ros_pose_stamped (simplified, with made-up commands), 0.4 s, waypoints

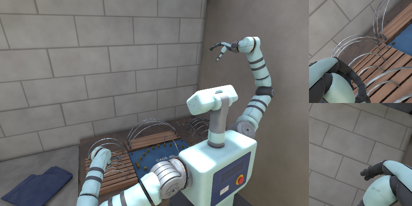R 378 -351 688, 62 35 -70, 78 -28 55, 81, tips 13 -10 103, 18 89 104, 3 90 105. L 440 342 113, 5 -14 -99, -98 20 -8, 0, tips 15 -33 90, 16 -44 91, 5 -36 57. Base. Camera -331 513 827, 78 -48 -40, -53 -85 0
right_pose: {position: {x: 0.3776, y: -0.3507, z: 0.6876}, orientation: {x: 0.706, y: 0.594, z: 0.380, w: 0.073}}
right_gripper: {position: 0.0806}
right_thumb: {thumb_x: 0.0126, thumb_y: -0.0103, thumb_z: 0.1033}
right_index: {index_x: 0.0178, index_y: 0.0890, index_z: 0.1043}
right_middle: {middle_x: 0.0034, middle_y: 0.0897, middle_z: 0.1053}
left_pose: {position: {x: 0.4403, y: 0.3418, z: 0.1133}, orientation: {x: 0.630, y: -0.773, z: 0.070, w: 0.024}}
left_gripper: {position: 0.0000}
left_thumb: {thumb_x: 0.0147, thumb_y: -0.0334, thumb_z: 0.0896}
left_index: {index_x: 0.0160, index_y: -0.0436, index_z: 0.0910}
left_middle: {middle_x: 0.0054, middle_y: -0.0364, middle_z: 0.0567}
base: {forward: 0.0000, left: 0.0000, turn_left: 0.000}

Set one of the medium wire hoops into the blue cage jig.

right_pose: {position: {x: 0.3779, y: -0.3507, z: 0.6876}, orientation: {x: 0.706, y: 0.594, z: 0.380, w: 0.074}}
left_pose: {position: {x: 0.4403, y: 0.3411, z: 0.1281}, orientation: {x: 0.626, y: -0.777, z: 0.070, w: 0.025}}
left_thumb: {thumb_x: 0.0178, thumb_y: -0.0513, thumb_z: 0.0774}
left_index: {index_x: 0.0201, index_y: -0.0271, index_z: 0.0783}
left_middle: {middle_x: 0.0054, middle_y: -0.0364, middle_z: 0.0543}
